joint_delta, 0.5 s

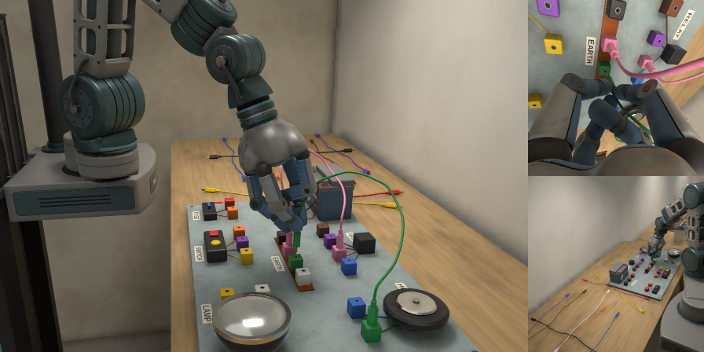R joints 74 -38 2 132 -1 23 -3, 415 -379 953, 33 -22 -92, 78 -49 39, 0, tips 0 -20 158, 10 0 157, 0 -23 109, -10 0 157. Torso joints 594. Base. Camera 250 -1026 1247, 16 93 -32, 99 -17 1

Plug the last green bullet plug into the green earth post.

R499502517508500475499500i497500499m500500501r503500498 B500500500
